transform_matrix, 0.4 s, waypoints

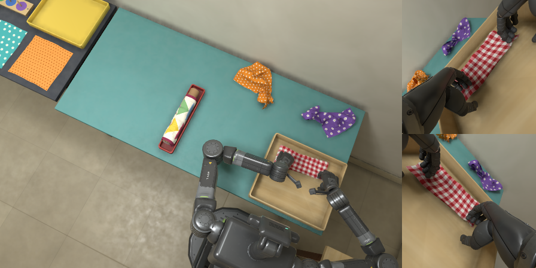R 480 -214 32, -3 -1 -100, 97 24 -3, 40, tips 15 19 124, 21 75 125, 4 75 125, -13 75 122, -28 77 109. L 480 -20 32, -4 2 -100, -97 25 5, 42, tips 15 -18 124, 21 -75 125, 4 -75 125, -13 -76 122, -28 -78 110. Base. Camera 30 231 1626, 25 11 -96, 43 -90 1
right matrix: -0.237 0.971 -0.032 0.480 0.972 0.237 -0.005 -0.214 0.002 -0.032 -0.999 0.032; gripper: 0.040; thumb: 0.015 0.019 0.124; index: 0.021 0.075 0.125; middle: 0.004 0.075 0.125; ring: -0.013 0.075 0.122; little: -0.028 0.077 0.109
left matrix: -0.249 -0.967 -0.043 0.480 -0.968 0.249 0.017 -0.020 -0.005 0.046 -0.999 0.032; gripper: 0.042; thumb: 0.015 -0.018 0.124; index: 0.021 -0.075 0.125; middle: 0.004 -0.075 0.125; ring: -0.013 -0.076 0.122; little: -0.028 -0.078 0.110
base: 0.000 0.000 0.000

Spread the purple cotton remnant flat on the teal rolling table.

right matrix: -0.232 0.973 0.010 0.477 0.973 0.232 0.003 -0.214 0.001 0.010 -1.000 0.062; gripper: 0.044; thumb: 0.015 0.018 0.124; index: 0.021 0.076 0.125; middle: 0.004 0.076 0.125; ring: -0.013 0.077 0.122; little: -0.028 0.078 0.109
left matrix: -0.250 -0.968 0.005 0.477 -0.968 0.250 0.001 -0.019 -0.003 -0.005 -1.000 0.062; gripper: 0.044; thumb: 0.015 -0.017 0.124; index: 0.021 -0.076 0.125; middle: 0.004 -0.076 0.125; ring: -0.013 -0.077 0.122; little: -0.028 -0.079 0.110
